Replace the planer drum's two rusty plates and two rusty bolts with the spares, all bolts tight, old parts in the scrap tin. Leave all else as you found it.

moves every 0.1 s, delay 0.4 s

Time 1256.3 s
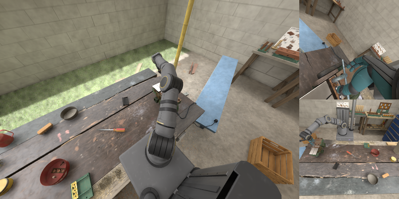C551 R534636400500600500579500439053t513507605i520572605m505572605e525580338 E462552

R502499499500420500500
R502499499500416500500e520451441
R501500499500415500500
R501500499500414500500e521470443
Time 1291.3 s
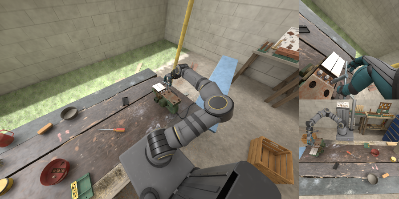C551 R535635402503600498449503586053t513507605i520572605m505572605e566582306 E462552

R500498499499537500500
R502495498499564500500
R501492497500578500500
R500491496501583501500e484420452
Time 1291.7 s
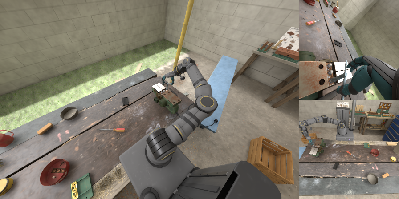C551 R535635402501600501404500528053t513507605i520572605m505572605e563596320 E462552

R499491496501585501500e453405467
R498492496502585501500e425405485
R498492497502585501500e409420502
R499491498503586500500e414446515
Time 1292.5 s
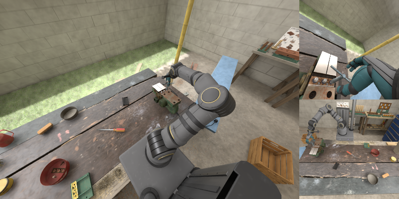C551 R535632401500600496507504600053t513507605i520572605m505572605e551562303 E462552

R496498500500587497500e478542563
R495500499499587498500e477552564
R495501499498585498500e475561561
R495505498498566498500
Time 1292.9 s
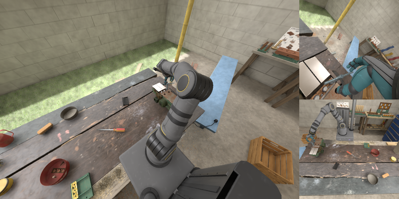C551 R536630401498600499582503557053t513507605i520572605m505572605e534556312 E462552

R496509498497542498500
R496514498498520499500
R498517498
R499515499
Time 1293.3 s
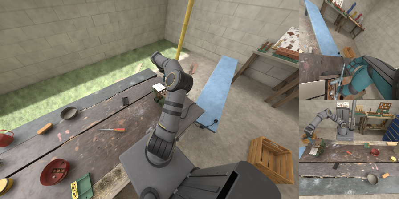C551 R535630401498600502596502471053t513507605i520572605m505572605e528569330 E462552

hold
hold
hold
hold
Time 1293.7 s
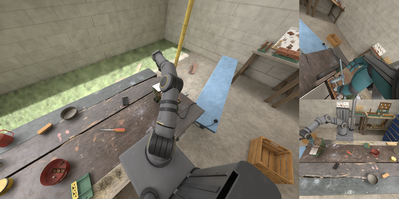C551 R535633401500600500579500439053t513507605i520572605m505572605e524579337 E462552

hold
R500500500500475500500
R501500500500450500500e515461470
R502499499500428500500
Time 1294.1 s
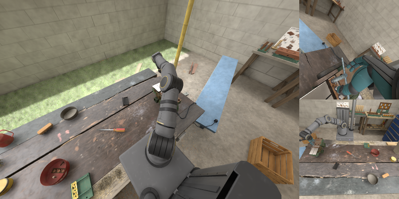C551 R535635400500600500579500439053t513507605i520572605m505572605e525580338 E462552

R502499498500419500500
R501499499500416500500e520451441
R500499499499415500500
R500500499499414499500e522470444
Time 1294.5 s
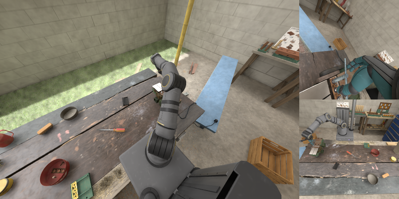C551 R535636401500600500592500462053t513507605i520572605m505572605e526575335 E462552

R500500499500414500500
R500501500500415500500e544501458
R500500502501416501500
R501498504502418501500
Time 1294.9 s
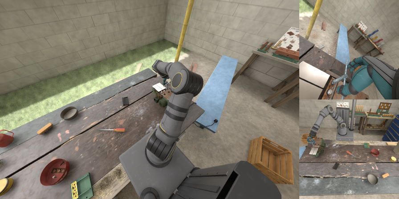C551 R536635401499600499589501546053t513507605i520572605m505572605e533560319 E462552

R503494505503419502500
R504493505503418502500
R503495504502416503500e547596525
R501498503501415503500e518584545
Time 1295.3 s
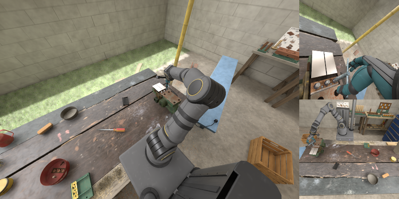C551 R535637400501600496520504598053t513507605i520572605m505572605e544558306 E462552

R499501502500415503500
R498503500500433503500
R497503499499459503500
R498501499499500502500
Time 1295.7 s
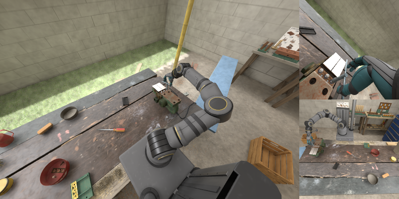C551 R535635402503600499440503580053t513507605i520572605m505572605e566581306 E462552

R500498499499537501500e516486469
R502495498500564500500
R501492497501578500500
R500491497501583501500e484421452
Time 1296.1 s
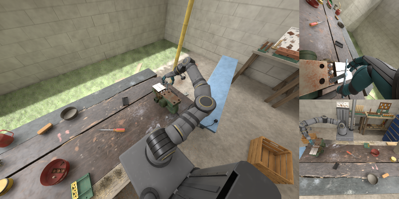C551 R535635402501600500403501526053t513507605i520572605m505572605e563597320 E462552

R498491496501585501500e453406468
R498492496501585502500e425406486
R498491496502585501500e410420501
R499491498503586500500e415446515
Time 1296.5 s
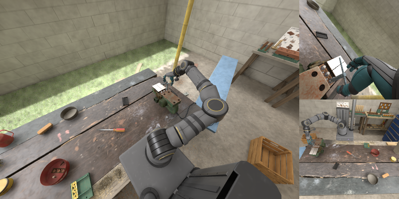C551 R536633402502600499436502576053t513507605i520572605m505572605e567589310 E462552

R500490499504587499500e433474527
R501491500504587498500e454497539
R500493501503587497500e469516550
R498495500501587497500e476530559
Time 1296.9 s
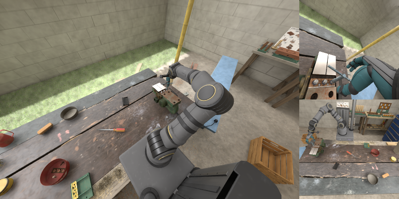C551 R535632401500600496518504598053t513507605i520572605m505572605e551562303 E462552

R496498500500587497500e478542563
R495499499499587498500e477552564
R495501499498585498500e475561561
R495505498498566498500
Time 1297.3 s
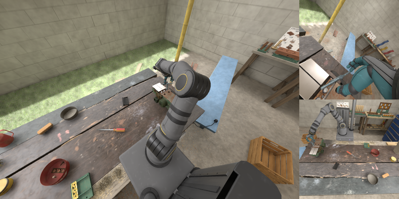C551 R536630401498600500588502547053t513507605i520572605m505572605e534556312 E462552

R496510498497541498500
R496515498498520499500
R498517498499506500500
R499515499500482500500
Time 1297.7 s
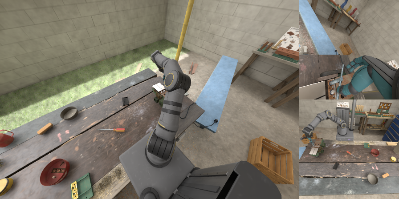C551 R535629401499600502592502461053t513507605i520572605m505572605e528569330 E462552

R501509499500456500500e514467474
R502503499500434500500e519452458
R502500499500422500500
R501499499500416500500e520451442
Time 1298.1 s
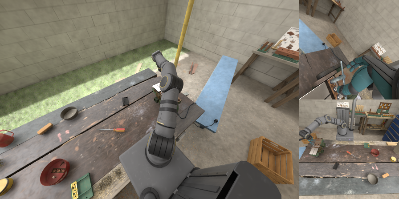C551 R534634401500600500580500440053t513507605i520572605m505572605e525579337 E462552

R501500499499415499500
R500500499499414499500e520467443
R500501499499414500500
R500501500500415500500e540496457
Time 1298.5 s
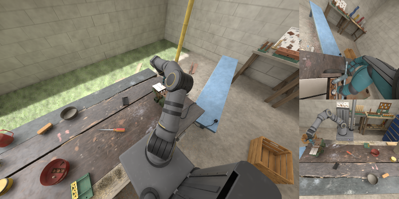C551 R535635401499600501600501499053t513507605i520572605m505572605e529568328 E462552

R500500501500416501500
R501498503502417501500
R502495505503418502500
R503494506503418502500
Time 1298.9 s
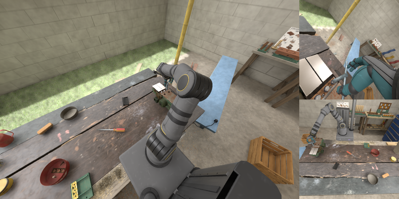C551 R536636401500600498564502577053t513507605i520572605m505572605e536557312 E462552

R503495505503417503500e553597521
R502498503501415503500e523587541
R500501502500414503500
R498502500500429503500
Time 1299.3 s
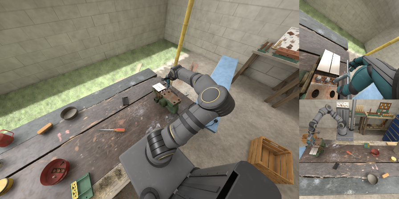C551 R535636401502600497482503598053t513507605i520572605m505572605e555566304 E462552

R496502499500453503500
hold
R498501499499490501500
hold
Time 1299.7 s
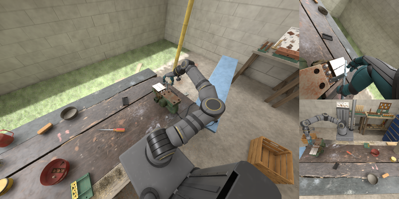C551 R536634403503600500414502550053t513507605i520572605m505572605e567591312 E462552

hold
hold
R500499500500504500500
R501498500500525500500e515493477
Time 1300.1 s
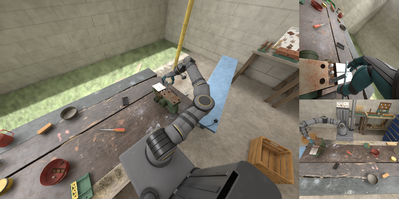C551 R535635402500600500402500522053t513507605i520572605m505572605e562597321 E462552

R501496500500550499500
R501494499500570500500e521461444
R500491498501580500500e505438444
R499491497502584501500
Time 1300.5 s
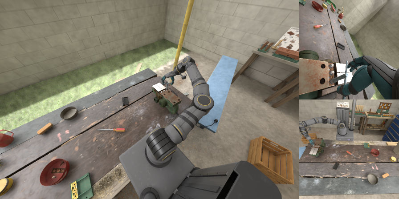C551 R535635402500600500403500523053t513507605i520572605m505572605e562597322 E462552

R498491496502584501500
R498492496502585501500e420405488
R499491496502585501500e409424504
R500490498503586500500e418452517
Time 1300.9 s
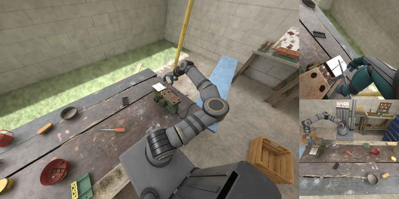C551 R536633402502600498439503579053t513507605i520572605m505572605e567588309 E462552

R501490499503587499500e438479529
R500491500503587498500e458502541
R499494500502587497500e471519552
R497496500501587497500e477533559
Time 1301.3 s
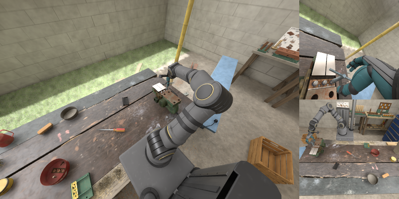C551 R535632401500600496522504597053t513507605i520572605m505572605e550561303 E462552

R496498500500587497500e478544563
R496500499499586497500e476553563
R495502499498582498500e475560559
R495506498497561498500e480551543
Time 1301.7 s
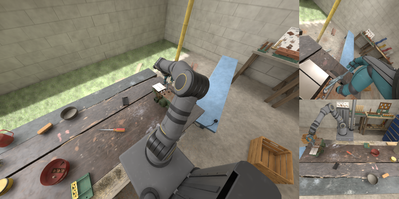C551 R536630401497600500590503543053t513507605i520572605m505572605e534557313 E462552

R495510498
R497515498498516499500
R499517498499503499500
R500514499500483500500
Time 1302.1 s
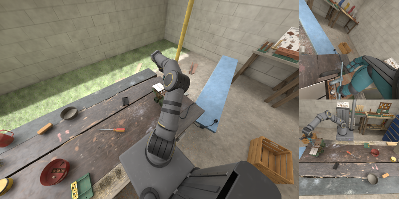C551 R535629401499600502591502458053t513507605i520572605m505572605e528570331 E462552

R501508499500462500500
R501503499500446500500e516459466
R501500499500437500500
R501500499500434500500
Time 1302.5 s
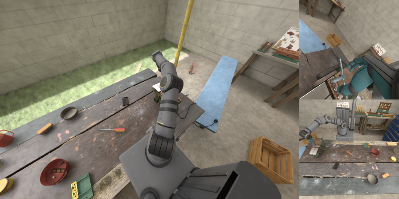C551 R535634401500600500580500440053t513507605i520572605m505572605e525579337 E462552

R501499499500433500500e516462453
R501499499500433500500
R501499499500436500500
R500500500500452499500
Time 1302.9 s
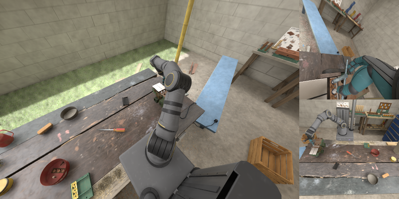C551 R535635401500600500599500488053t513507605i520572605m505572605e529569330 E462552

R499500500500471499500
hold
hold
hold
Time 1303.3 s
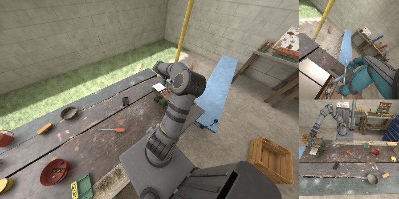C551 R536635401500600500584500554053t513507605i520572605m505572605e533558316 E462552

hold
R500500500500522501500t500503500i500498500m500497500e499508514
R499500500500544501500t500509500i500492500m500492500
R498500500500563500500t500512500i500488500m500488500
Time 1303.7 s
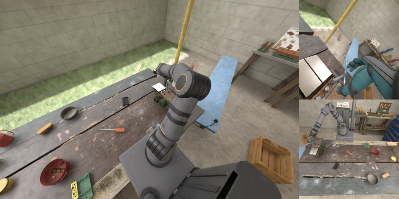C551 R536635401501600500573500568053t513507605i520572605m505572605e534556311 E462552

R497500500500572499500t500511500i500488500m500488500e485535551
R496500499500575499500t500501500i500499500m500499500
R496500499499573499500t500505499i499498499m500497499
R496500498499554499500t500503500i500496500m500497500
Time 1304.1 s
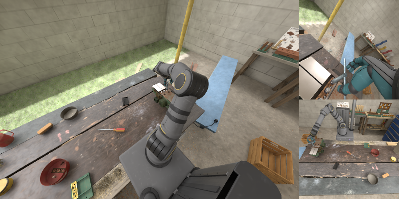C551 R536635401499600500587501549044t513511605i520568606m505567605e534557314 E462552

R497500499499533499500
R498500499t500503500
Rt500504499m500498499
Rt500501500m500499500
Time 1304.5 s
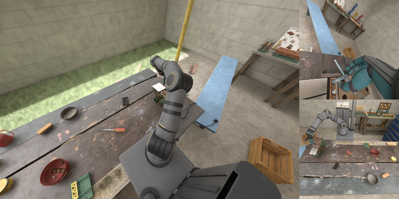C551 R535635401499600501597501475030t513518604i520562605m505560605e529568329 E462552

Rm500501500
Rm500501501
hold
hold
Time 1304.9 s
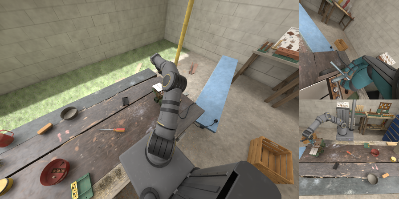C551 R535635400500600500590500457021t513522604i520557606m505556605e526574334 E462552

hold
R500511502497498499500
R500521503496497497500
R501530503495497497500
R500530502497498498500
R501523501e502511505
R500513500e504507503
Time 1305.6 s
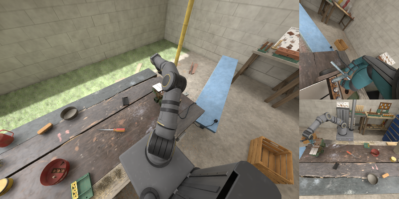C551 R535636401500600499590499457022t513522605i520557606m505557606e526574334 E462552

hold
Rt500503500i500496500m500496500
Rt500505500i500494500m500494500
Rt500505500i500494500m500494500
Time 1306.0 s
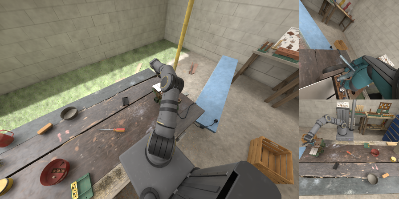C551 R535645401503600496591496459022t513522605i520557606m505557606e525579337 E462552

Rt500505500i500494500m500494499
Rt500505500i500494500m500494500
Rt500505500i500494500m500494500
Rt500505500i500493500m500495500
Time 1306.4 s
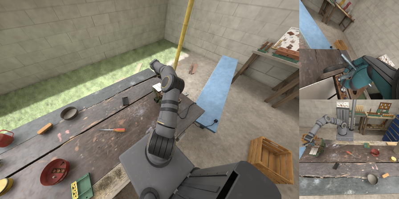C551 R535646401503600496591496459016t513525605i520553606m505553606e526580338 E462552

Rt500502499i499498499m500498499
Rt500506498i499497498m500497498
Rt501510496i498496497m499495496
hold
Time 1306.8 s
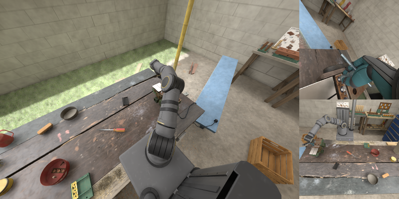C551 R535646401503600496591496459006t513529605i521547606m505547606e526580338 E462552

hold
hold
R499499502498500498500t500506498i499496499m500496498
R498500504495500497500
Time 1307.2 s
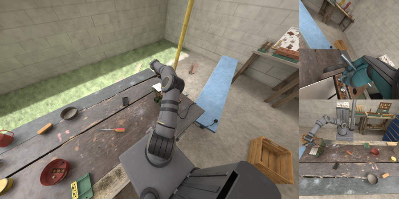C551 R535646401502600496591496460004t513530604i520546605m505547606e526580338 E462552

R497500505493500495500
R496500506492500495500i499495498
R496500505492500494500
R496501505492500495500
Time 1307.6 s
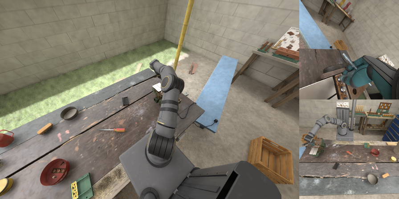C551 R535646401503600495591495460004t513531604i520547605m505547605e526580338 E462552

R497501503494500496500
hold
hold
hold
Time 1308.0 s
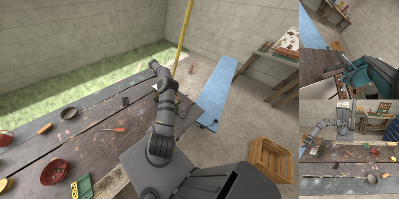C551 R534646402508599487591487460003t512530604i521546605m505547605e522586341 E462552

hold
hold
R493491502501496500500
R484484504501491500500
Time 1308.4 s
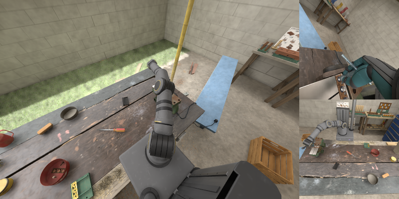C551 R534646403511598482590483461003t512530604i521546605m505546605e518591343 E462552

R466482505502480501500
R450485505503469502500
R437490505503460503500e491462483
R429493505503454504500t502508498e491465482
R425497505503452504500t502509497i498495498e491470483
R424500506503451505500t502510497i498494498m500496499e491475485
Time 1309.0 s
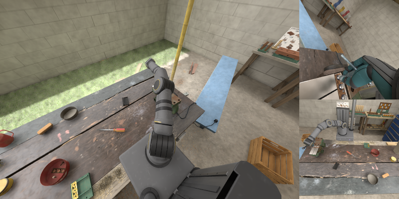C551 R530643404512598484593483468003t512530604i521546605m505546605e517587342 E462552

R425510505502452505500e491484490
R429523505502454505500e492493496
R434540505501458505500e491505503
R439553505501461505500e491515509
